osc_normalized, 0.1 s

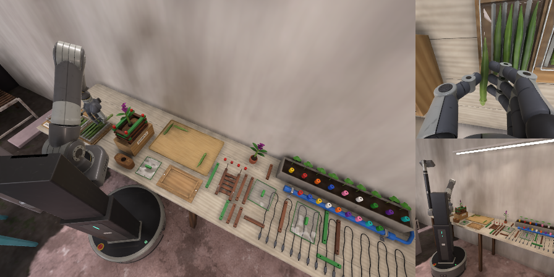R 521 68 95, -8 -12 -99, 59 79 -15, 12, tips 0 -19 176, 30 16 178, 0 16 178, -30 17 178. Base. Camera -421 -517 1139, 57 -11 -81, -10 -99 6

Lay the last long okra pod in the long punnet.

[-0.085, 0.067, -0.031, -0.002, 0.002, 0.035, 1.00, 0.000, 0.000, 0.000, 0.000, 0.000, 0.000, 0.000, 0.000, 0.000, 0.000, 0.000, 0.000, 0.000, 0.000, 0.000]
